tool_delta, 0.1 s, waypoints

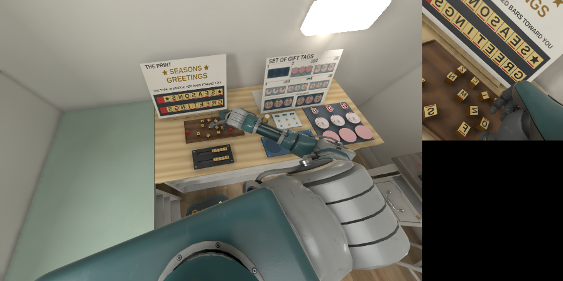R 62 667 418, 0 100 -1, -28 1 96, 17, tips 15 24 125, 15 70 126, 6 43 73, -10 41 65, -22 40 57. Base. Head -20 64. Camera 1521, 0 90 44, 100 0 0

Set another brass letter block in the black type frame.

R498503503499500499500t500500500i500500500m501500499r500500501l500500501 B499500500 E501499
